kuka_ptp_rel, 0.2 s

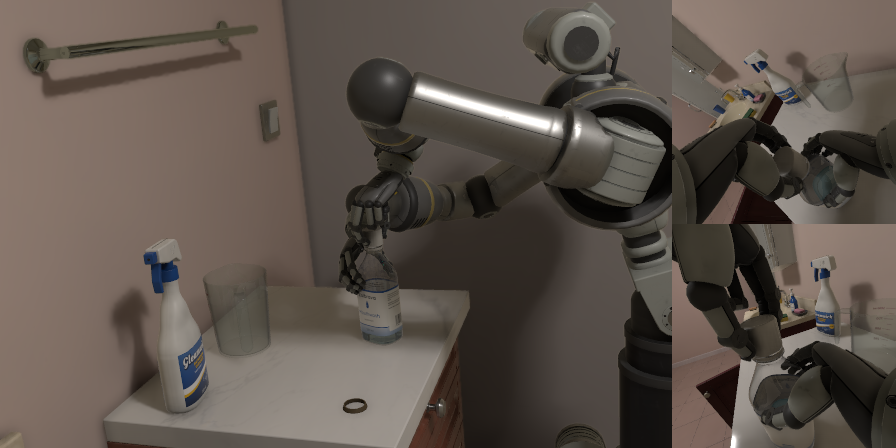R joints 63 36 -52 100 -76 61 -169, 522 12 118, -60 53 -59, 66 75 0, 56, tips 12 8 105, 18 76 106, 4 77 105, -10 77 102, -23 73 92. L joints 130 13 -108 114 86 -101 147, 521 16 195, 0 0 -100, -62 -78 0, 33, tips 13 -16 105, 20 -63 105, 5 -60 105, -9 -34 55, -18 -33 50. Torso joints 210. Camera 248 1291 578, 25 -93 -26, -97 -23 -10

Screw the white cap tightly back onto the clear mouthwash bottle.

R: PTP_REL {A1 -0.15, A2 -0.06, A3 -0.03, A4 -0.24, A5 0.07, A6 0.01, A7 -0.23}
R: GRIP(41.4)
L: PTP_REL {A1 0.83, A2 4.93, A3 -0.77, A4 6.92, A5 -9.76, A6 8.13, A7 -15.64}
L: GRIP(17.9)
L: SET_thumb({thumb_x 0.6, thumb_y -15.6, thumb_z -3.4})
L: SET_index({index_x -0.9, index_y 8.2, index_z -1.4})
L: SET_middle({middle_x 0.0, middle_y 2.8, middle_z -1.7})
L: SET_little({little_x 0.4, little_y 0.0, little_z -1.0})
SET_torso({t1 0.8})
